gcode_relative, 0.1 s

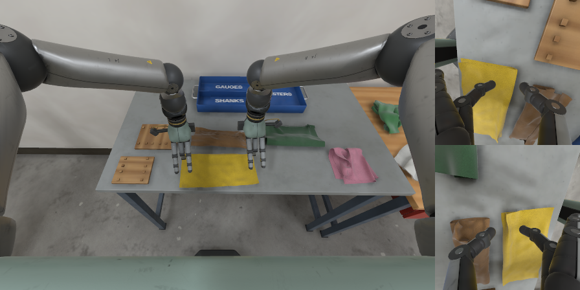R 544 -129 67, -13 -1 -99, -98 -11 13, 41, tips 0 -30 145, 23 101 131, 0 29 147, -23 102 129. L 531 130 66, -10 -1 -99, 99 11 -10, 41, tips 0 30 145, 23 -103 129, 0 -29 147, -23 -103 129. Base. Head 0 54. Camera 130 0 664, 58 0 -82, 0 -100 0

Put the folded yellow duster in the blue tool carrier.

T1 G91 G1 X1.5 Y2.5 Z1.0 A0.7 B-0.4 C3.4 S43.2
T1 M100 (thumb) 0.0 -1.1 0.0
T1 M100 (middle) 0.0 1.0 0.0
T2 G91 G1 X-7.0 Y-2.4 Z0.2 A0.3 B-1.3 C3.4 S43.3
